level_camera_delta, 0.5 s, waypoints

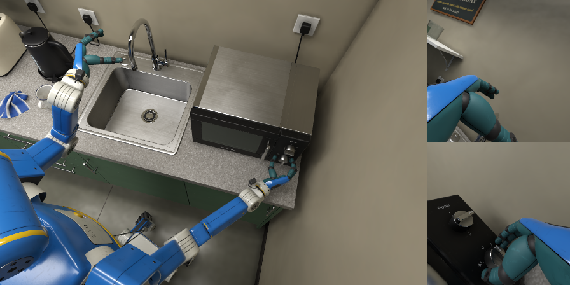R 316 1070 426, 25 0 97, 96 -10 -25, 54, tips 15 12 124, 21 81 125, 4 81 125. L -319 682 658, 76 22 62, 58 20 -79, 96, tips 15 12 123, 21 -106 124, 4 -106 125. Base. Camera 1170, 2 90 43, 100 -2 0

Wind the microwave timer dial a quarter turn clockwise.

R499499497500500500478t501514499i500489500m500491500 L500500500 B500500500
